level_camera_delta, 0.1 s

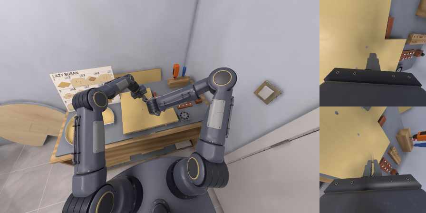R 14 600 466, 20 78 60, 39 -62 68, 6. L -114 634 571, 41 90 11, 87 -43 24, 0. Base. Head -14 52. Camera 740, 0 79 61, 100 0 0

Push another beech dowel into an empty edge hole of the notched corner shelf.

R455500448502518528494 L444503485500500500500
